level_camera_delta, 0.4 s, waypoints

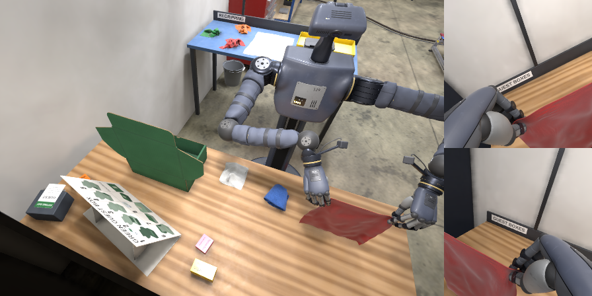R 377 696 351, 42 87 -25, -22 -17 -96, 0, tips 15 40 125, 22 52 126, 4 48 126, -13 47 122, -28 49 109. L 580 693 284, -30 95 -7, 35 18 92, 0, tips 15 -42 124, 22 -52 126, 4 -48 126, -13 -47 121, -28 -49 109. Base. Camera 962, 2 76 65, 100 -2 0

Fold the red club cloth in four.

R500504501499500500500t501515495i498490496m501495497r500500500l500500500 L500504501499500500500t502486495i498510496m500504498r500500500l500499500 B500500500
